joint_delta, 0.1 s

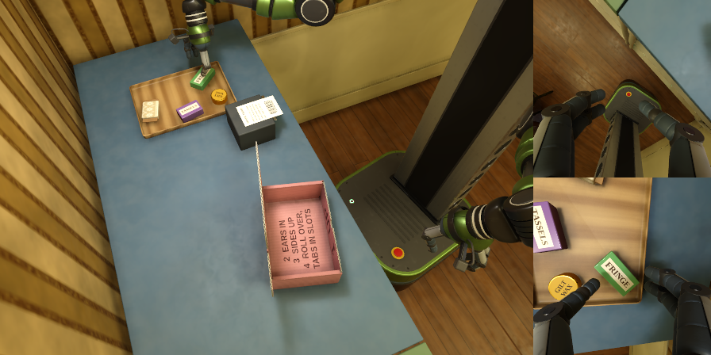R joints 46 28 69 29 -111 52, 501 -587 81, 13 -17 -98, -8 -98 16, 61, tips 0 -40 145, 12 39 146, -12 38 147. L joints 22 -14 129 37 -107 110, 360 276 133, -4 8 -100, 46 -88 -9, 46, tips 0 32 145, 12 -31 147, -12 -31 147. Torso joints 639. Base. Camera 814 317 921, -26 -45 -86, -83 55 -3

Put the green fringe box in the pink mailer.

R501502493500498489501t500498500i500502500m500502500 L500500500500500500501t500500500i500500500m500500500 B500500500
